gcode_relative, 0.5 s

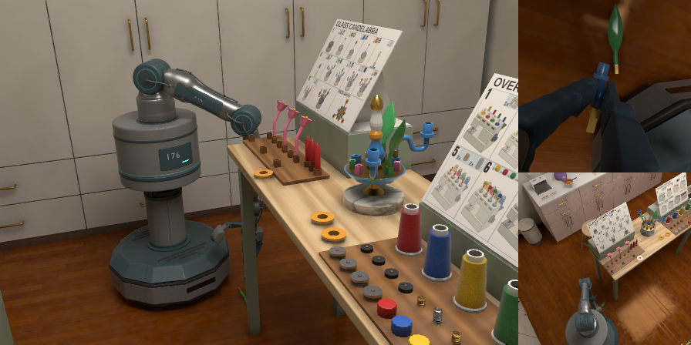R 305 209 149, -3 -12 -99, -37 -92 12, 11. Base. Camera 1969 -933 1330, -75 55 -36, 61 79 -5

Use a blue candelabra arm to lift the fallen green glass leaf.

G91 G1 X-5.0 Y2.2 Z1.5 A-1.0 B2.0 C13.8 S5.9
